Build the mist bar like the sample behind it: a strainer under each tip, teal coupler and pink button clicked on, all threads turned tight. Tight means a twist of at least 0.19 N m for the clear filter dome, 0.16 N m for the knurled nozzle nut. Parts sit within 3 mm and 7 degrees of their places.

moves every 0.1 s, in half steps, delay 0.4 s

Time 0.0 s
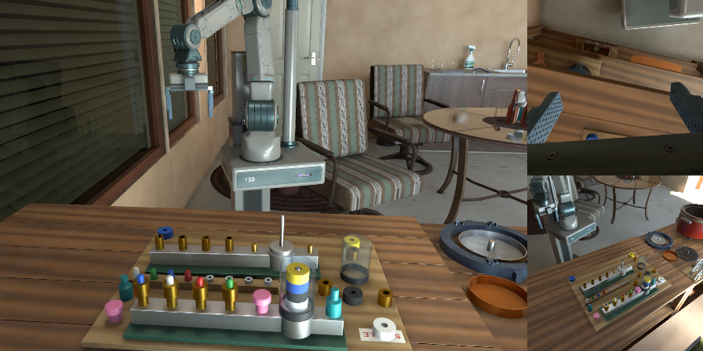C520 R443562546500600501597499524110e490476614

hold
R515494490
R536486476498500500500
R558478461496500498500
R573472454494500499500
R583468453494500499500
R588466458494500499500
R591466466494500497500
R591466470494500497500
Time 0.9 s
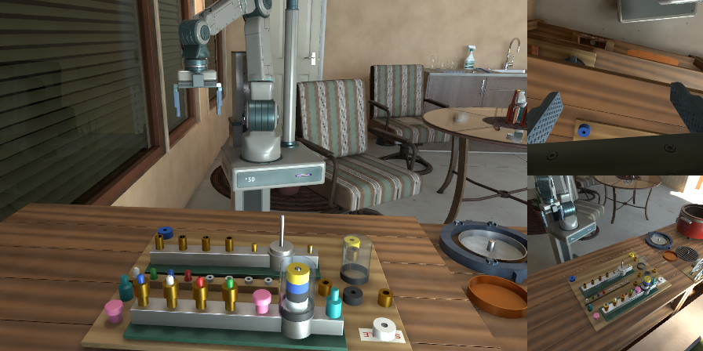C520 R452559540501600499597500524110e491476615

R594466476494500497500
R595466481494500497500
R595468489494500497500
R596468495494500499500
R597468501494498499500
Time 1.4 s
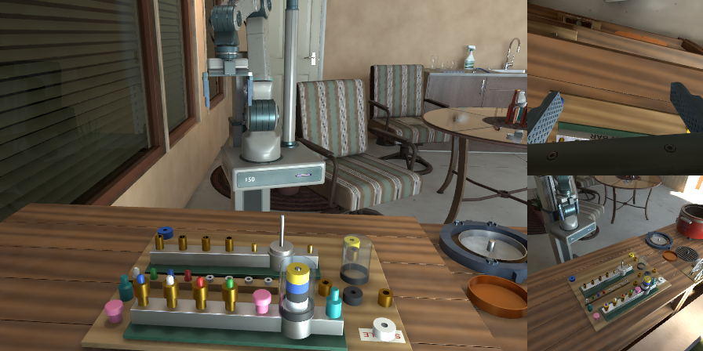C520 R476550529502600493597500524110e491477619

R597468507494498497500
R594470514494500497500
R591470518494500499500
R574476518496500498500
R552484512
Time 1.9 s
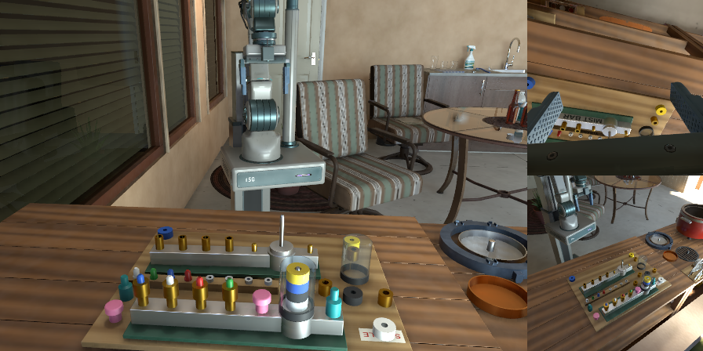C520 R502541528503599487597500524110e491477623

R527492505
hold
R500500500
hold
hold
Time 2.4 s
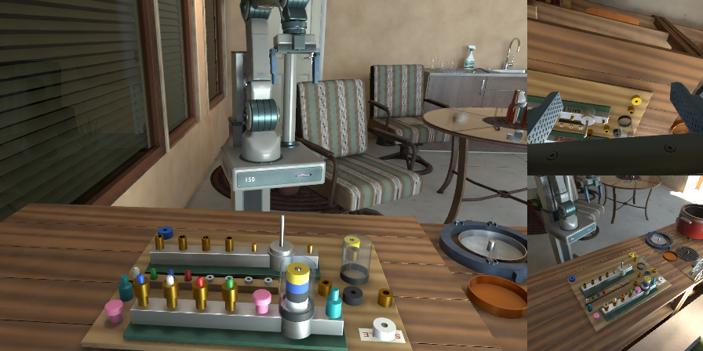C520 R522534532504599483597500524110e491478625

B504500495
B513500481
B526499463
R499502494500500500500 B537498446
B545497437
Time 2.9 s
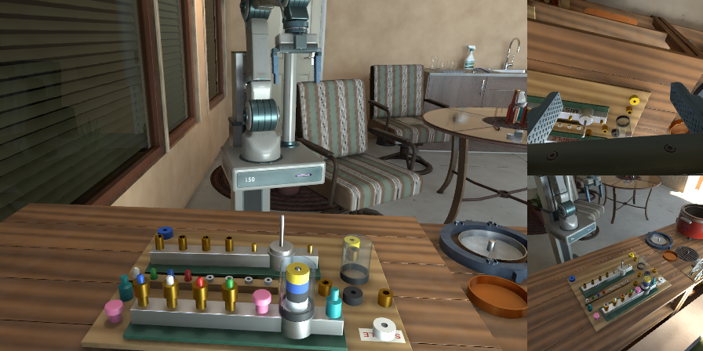C520 R522534531504599483597500524110e491478625

B547497435
B545497439
B539498448
B529499462
B516499479
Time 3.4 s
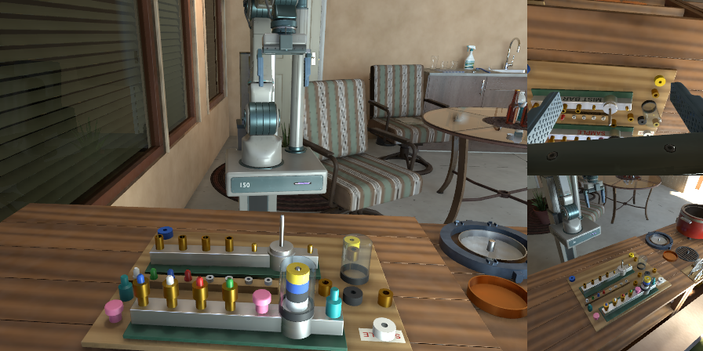C520 R510534510501598483600500507110e495478611

hold
R503498505
hold
hold
hold
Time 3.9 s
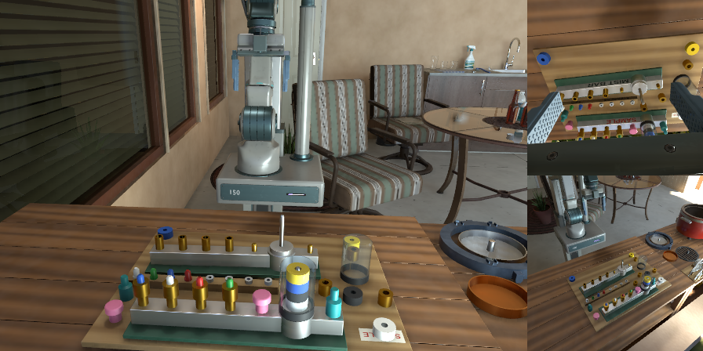C520 R496535493499599483600500492110e497478592

hold
R501498484500500500460 B500500500
R501500464502500499460
R502524442504500500460
R504550428504498500460
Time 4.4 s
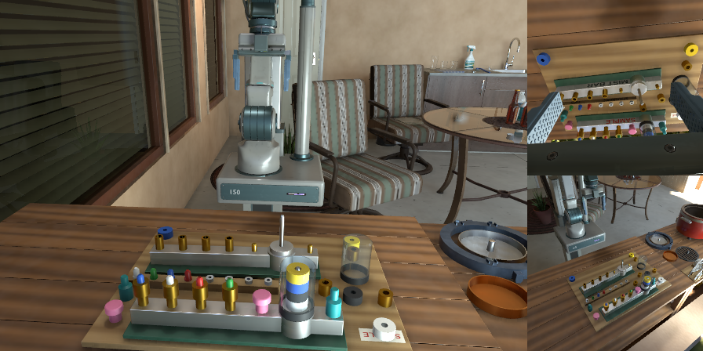C520 R497534494499598483600500492110e497478592

R505562421504498500465
R506564422504498498500
R506564422504500498500
R504564421504500500500
R504564421504498500500
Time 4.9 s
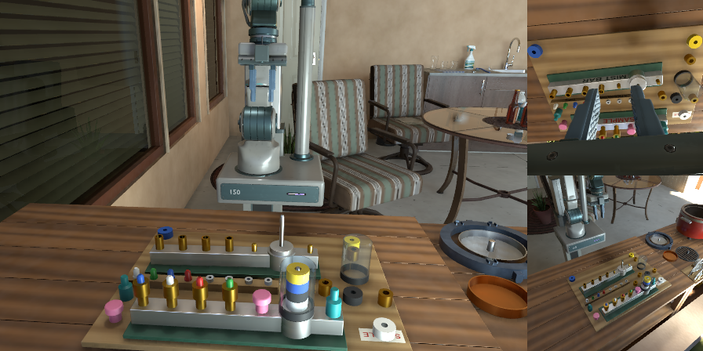C520 R498541480499599486600500493027e496476579

R504564421504498498500
R506562422504500498500
R506564422504500500500
R504564421504498500500
R504564421
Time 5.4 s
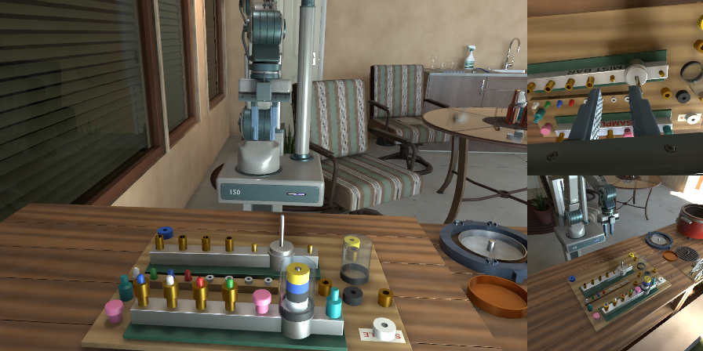C520 R499560457500600491600500494027e494477547

R504564423502500499500
R505564425504500500500
R505572434
R504582446502498499500
R502588457502498499500
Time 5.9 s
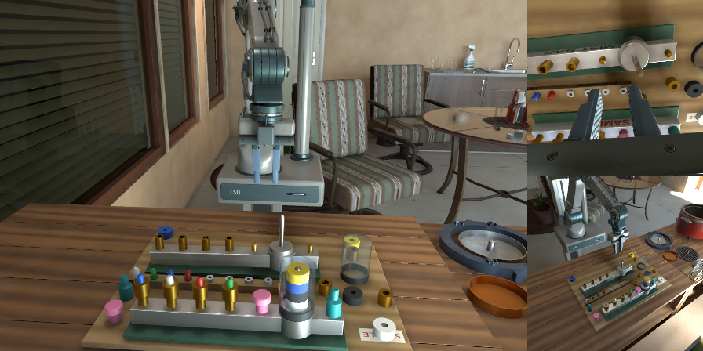C520 R500576438500600495600500495027e493485526

R500590462502500499500
R501590464
R503584468500500500500
R503562477
R501538484500500500500
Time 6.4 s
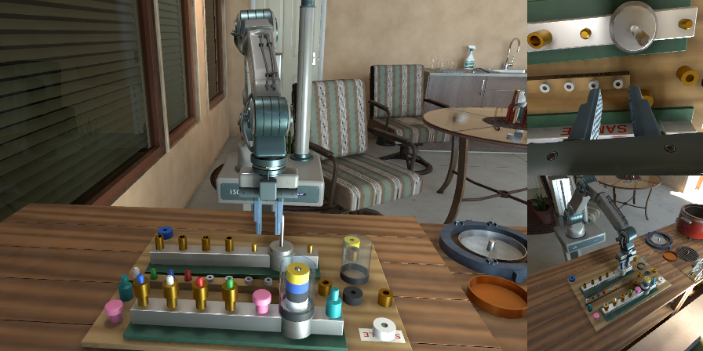C520 R501598423500600499600500496027e493499504

R501516493
hold
hold
hold
hold
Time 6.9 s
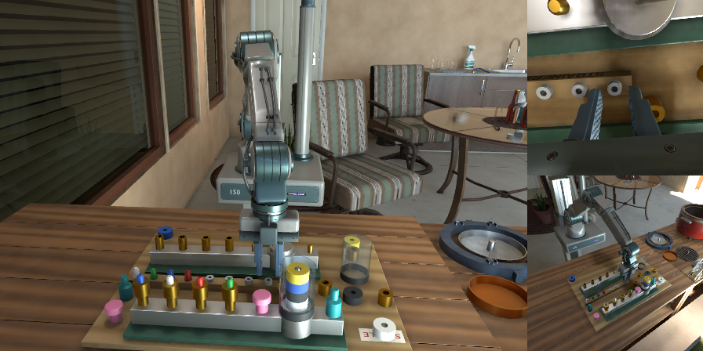C520 R501615416500600500600500495027e494511493

R498512501
R498524501
R498526501
R498518501
hold
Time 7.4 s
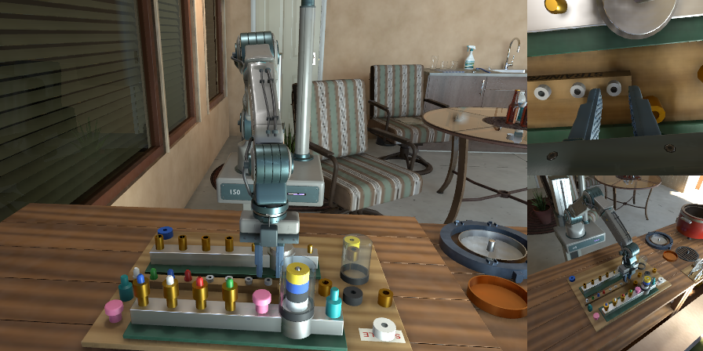C520 R502615416500600500600500496027e494512492

R500502500
R500500500500500500485
hold
hold
hold
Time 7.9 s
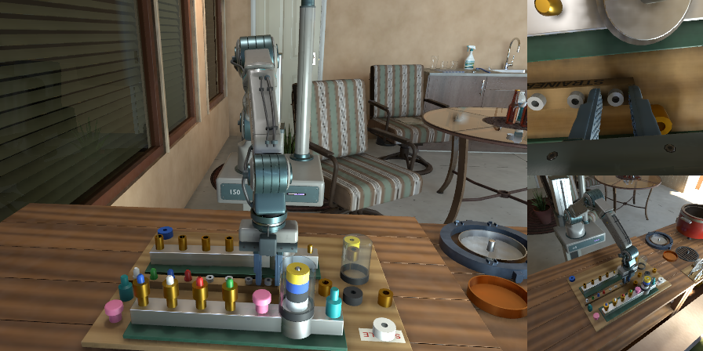C520 R501620416500600500600500496027e494514491

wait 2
R500472500
R496444502
R482438519
R466448537
R448452555
R437452564
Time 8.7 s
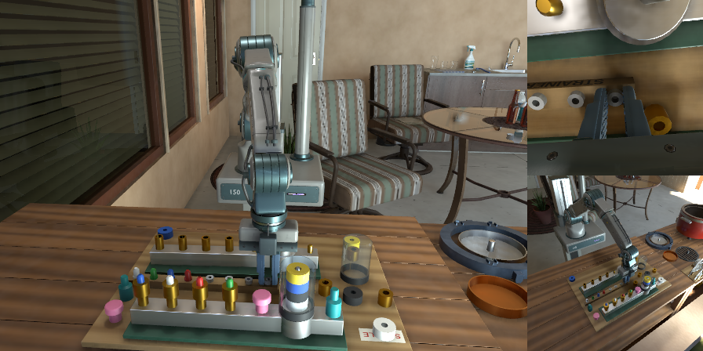C520 R501618416500600500600500496015e494513491

R434458568
R437468564
R453488550
R470506531
R486510513
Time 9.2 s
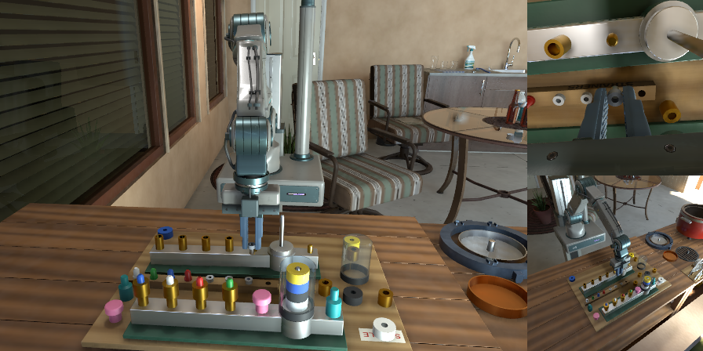C520 R489602429500600499600500495015e487497507

hold
hold
R500500500
hold
R500508500
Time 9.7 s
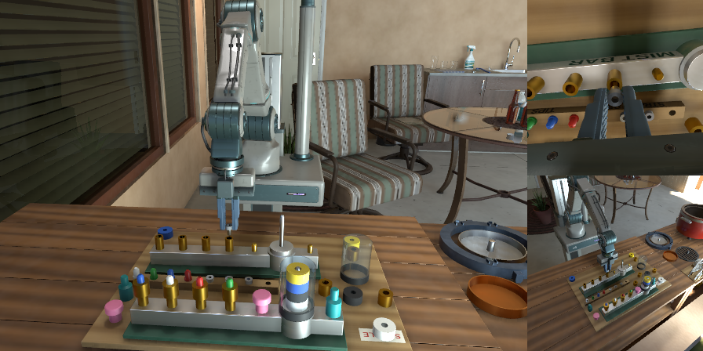C520 R480601438500600500600500495015e484493512

R500514500
R500520500
R500520500
R500520500
R500516500
R500508500
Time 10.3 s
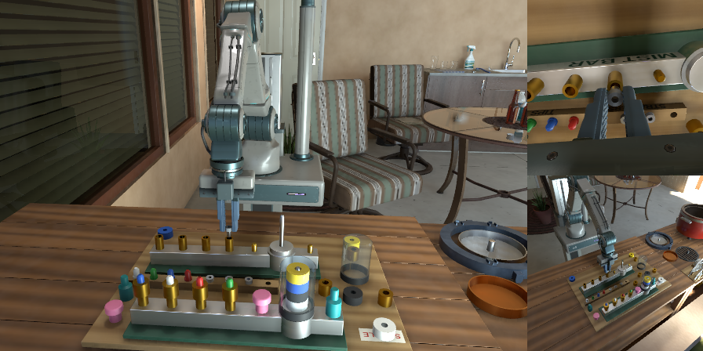C520 R480602438500600500600500495015e484494511

R500502500
hold
hold
R500500500500500500512
hold
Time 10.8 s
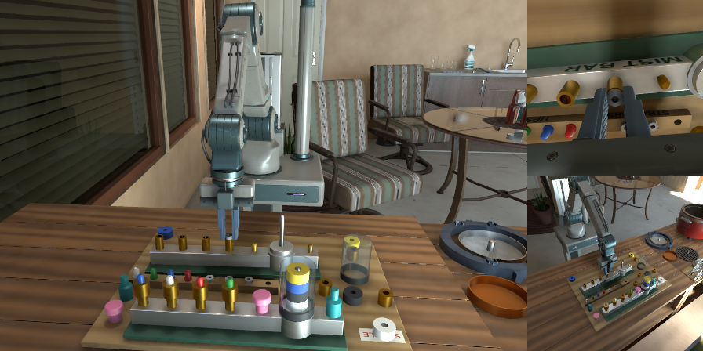C520 R480607438500600500600500495015e484495509

hold
hold
R504488494
R510466482
R520470462
R532498439
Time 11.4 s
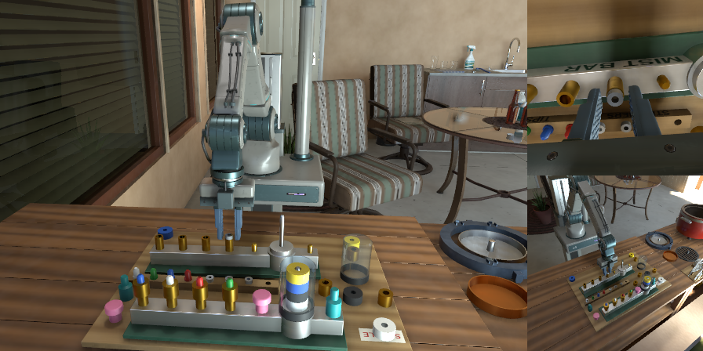C520 R480607438500600500600500495027e484495509

R539534427
R538558430
R531560442
R521546460
R510524478
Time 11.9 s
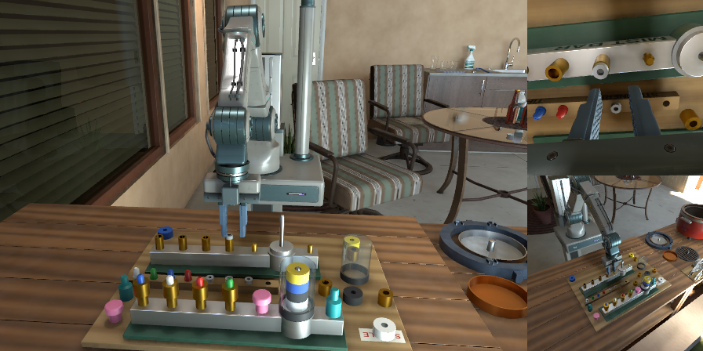C520 R484602430500600500600500495027e486498506

R503508492
hold
hold
R500512500
R500524500
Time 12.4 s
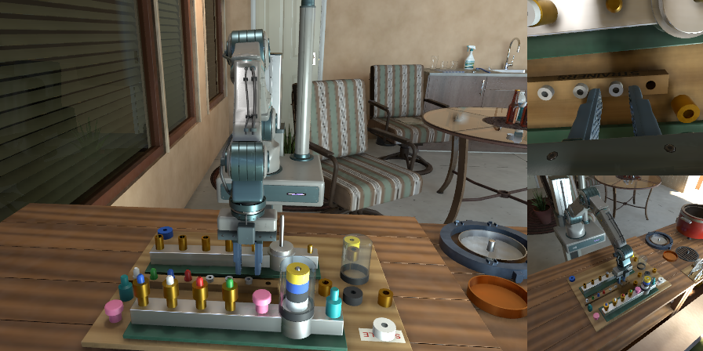C520 R491615417500600500600500496027e489511493

R500526500
R501518502
hold
R500504500
hold
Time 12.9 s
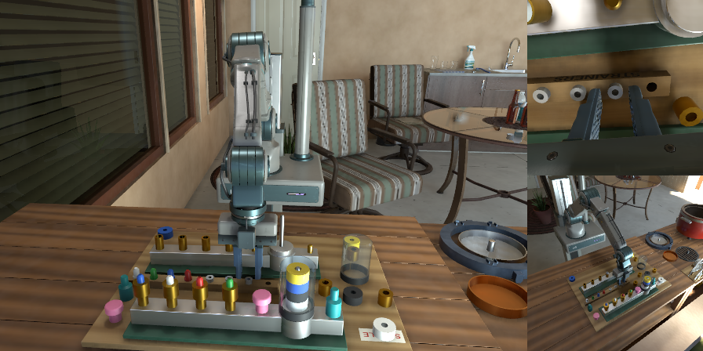C520 R491618417500600500600500496027e489512492

R500500500500500500485
hold
hold
hold
hold
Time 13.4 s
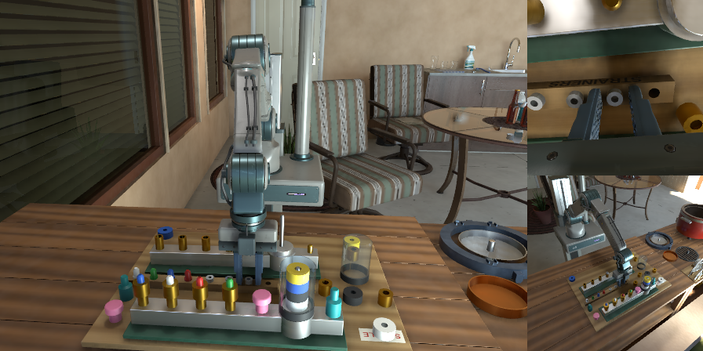C520 R491620417500600500600500496027e489513491

hold
R498472501
R496446502
R486440513
R473450523
R459452536
R448450546
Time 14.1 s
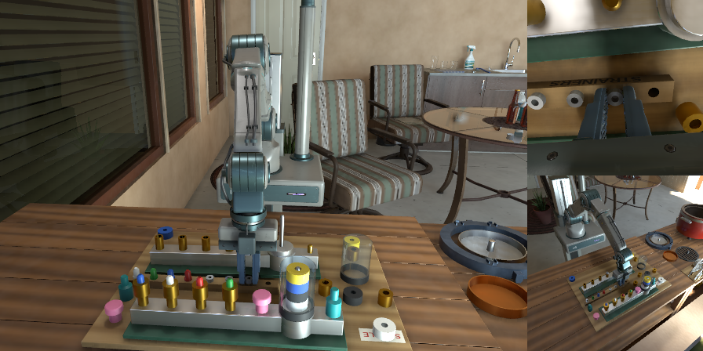C520 R491618417500600500600500496015e489512492

R444450550
R442456551
R443478553
R445502552
R457514540
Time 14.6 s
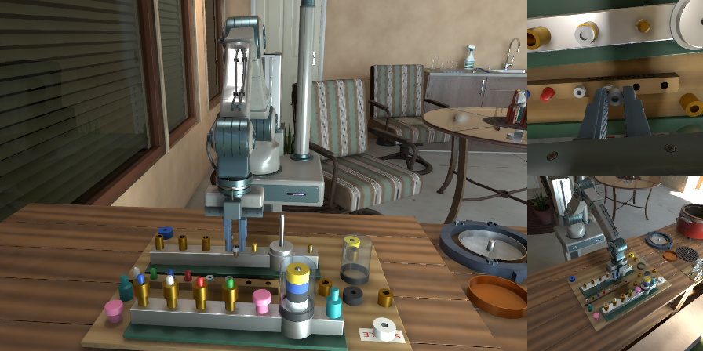C520 R481602426500600499600500495015e484499505

R471514524
R487510510
R496504502
hold
hold
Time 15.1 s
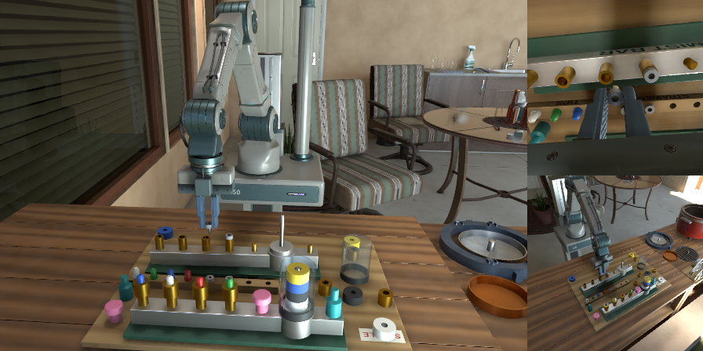C520 R469599437500600499600500496015e480494512

R500508500
R500516500
R500520500
R501520502
R500518500
R500516500
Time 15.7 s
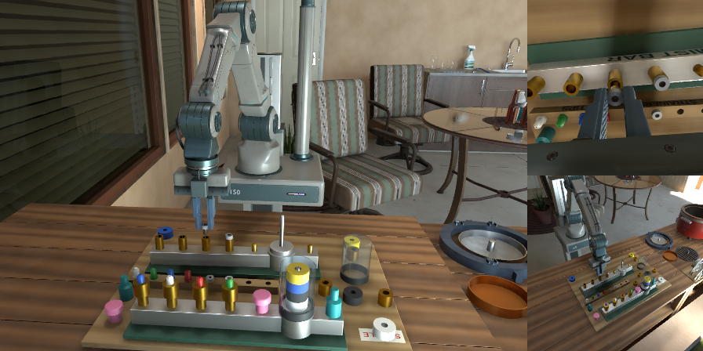C520 R467601439500600500600500495015e479494512

hold
hold
hold
R500500500500498500512
hold
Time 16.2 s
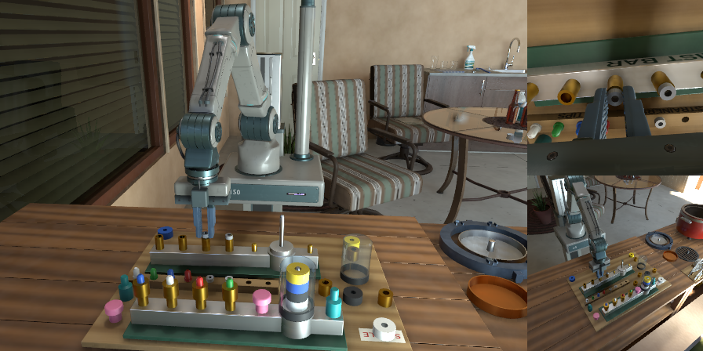C520 R467606439500600500600500495015e479496510

hold
hold
R501488497
R503466497
R513460481
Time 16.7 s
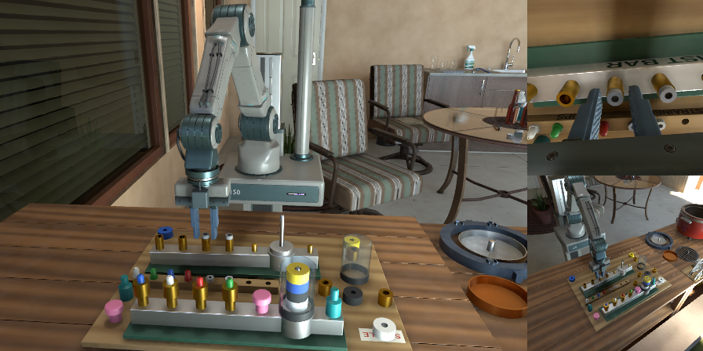C520 R467607439500600500600500496027e479496510

R531472453
R543504436
R544538438
R537556446
R532560450
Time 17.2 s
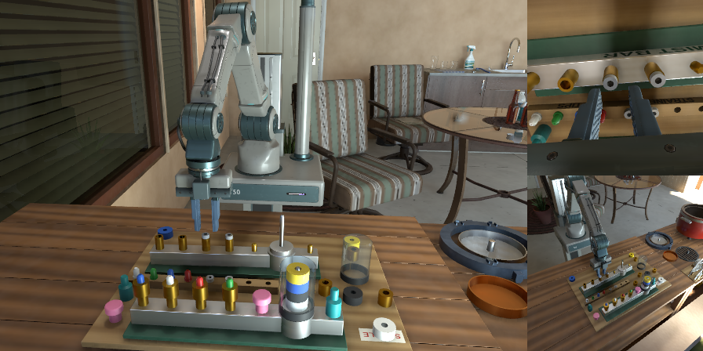C520 R469600436500600499600500496027e480495511

R528550461
R519534474
R509518485
R504506494
hold
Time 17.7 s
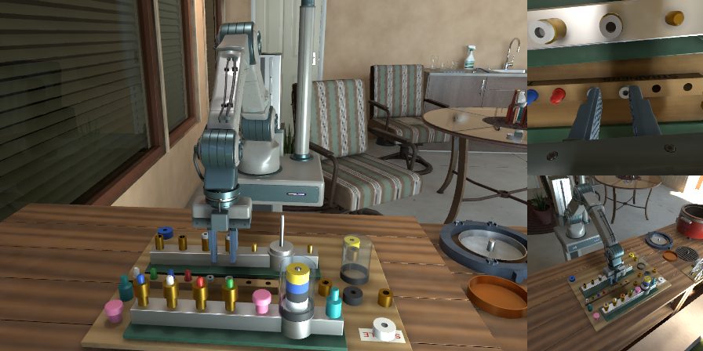C520 R479612420500600500600500496027e483506497

hold
hold
R498512501
R498524501
R500526500
R500518500
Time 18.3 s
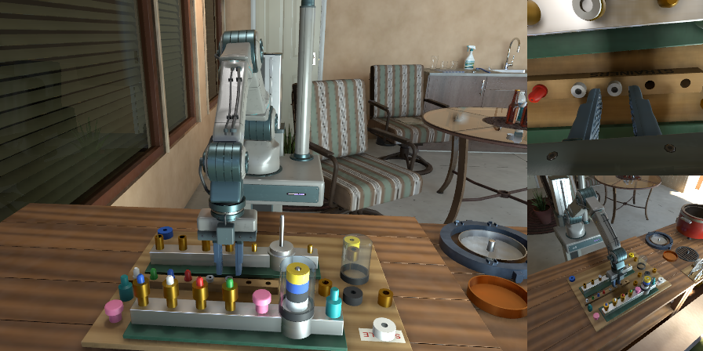C520 R481615418500600500600500496027e485511494

R500510500
hold
hold
R500498500500500500485
hold
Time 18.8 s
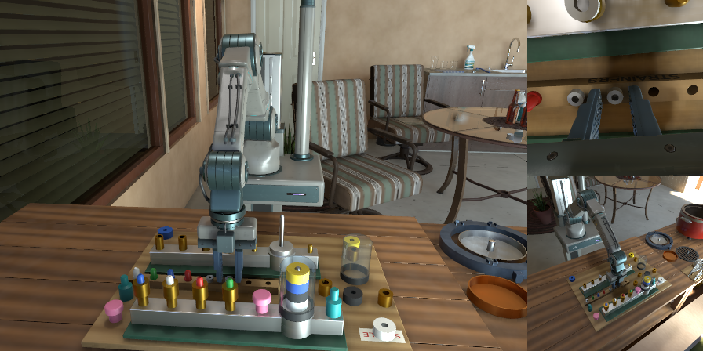C520 R481620418500600500600500496027e484513492

hold
hold
hold
hold
R501472502
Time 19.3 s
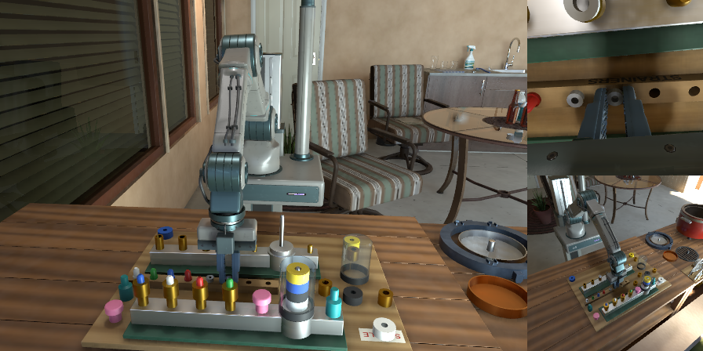C520 R481620418500600500600500496015e484513492

R497446503
R486438513
R471448522
R454450534
R441448545
R437448551
R436454551
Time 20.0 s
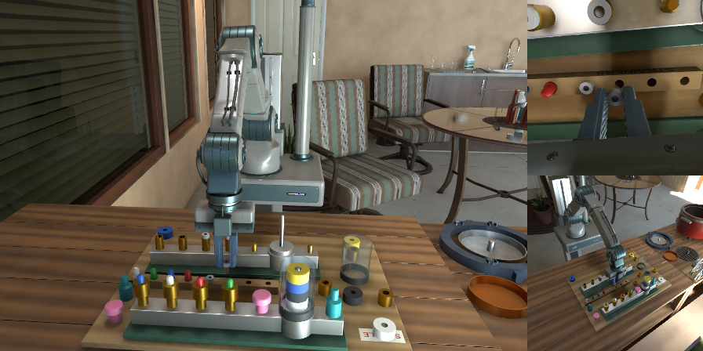C520 R479610419500600500600500496015e484508496

R436478551
R436504552
R449518539
R467518524
R485512511
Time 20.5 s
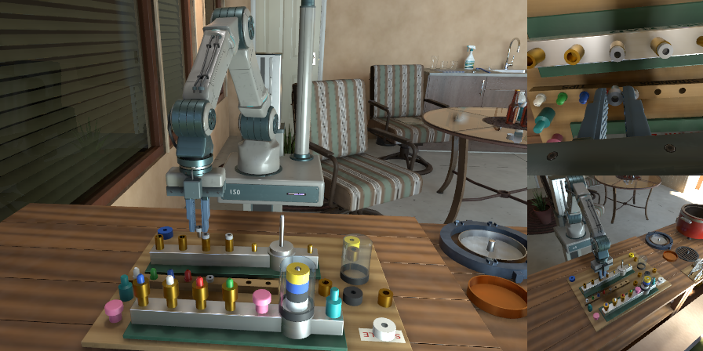C520 R463597432500600499600500496015e478498508

hold
hold
hold
hold
R500506500
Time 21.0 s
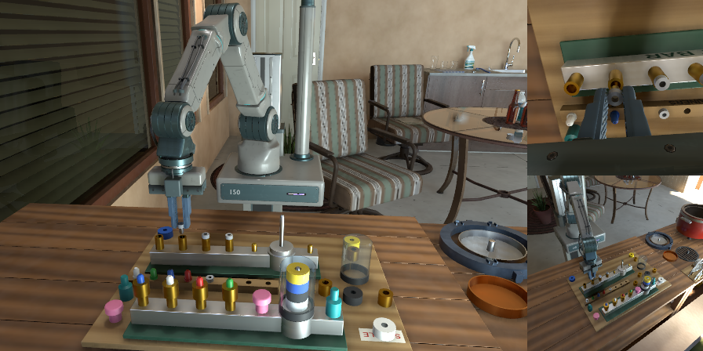C520 R454601439500600500600500496015e474495512

R500514500
R500520500
R500522500
R500520500
R500516500
R500508500
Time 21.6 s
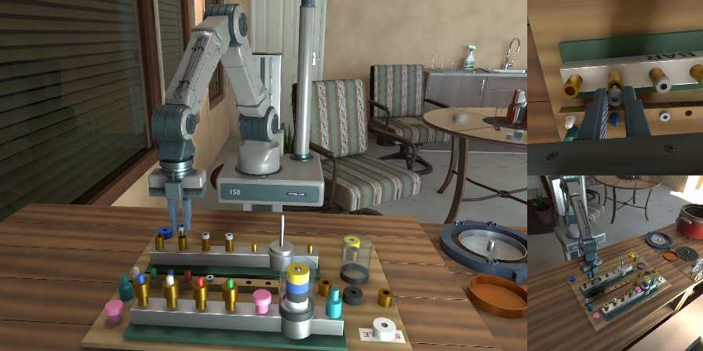C520 R454602439500600500600500496015e474496511

hold
hold
R500500500500500500512
hold
hold
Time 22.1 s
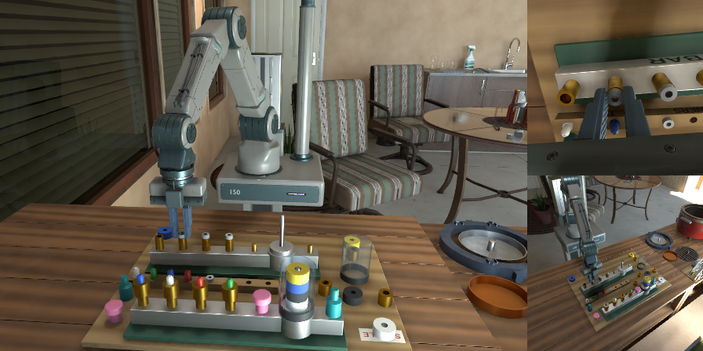C520 R454606439500600500600500496015e473497510

hold
R504490498
R507470492
R520464476
R538478454
R551504439
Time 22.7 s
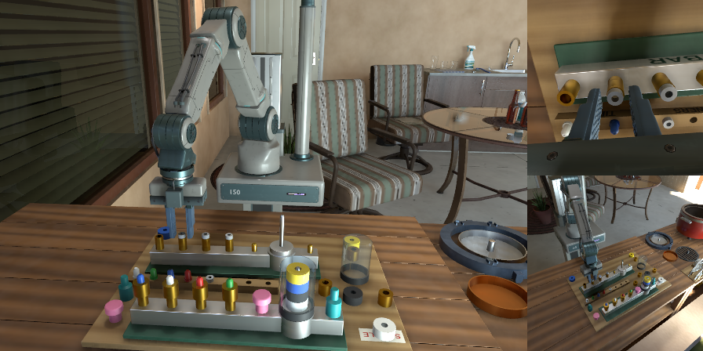C520 R454606439500600500600500496027e473497510

R554530436
R549546440
R546550446
R533546461
R516538482
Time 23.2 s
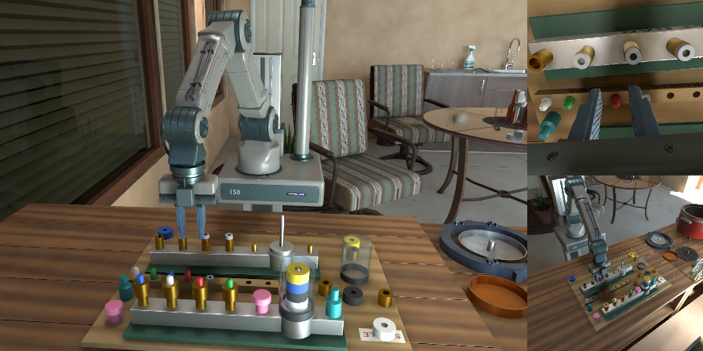C520 R463602428500600500600500496027e476500506

R504524494
R500510500
hold
R500500500
hold
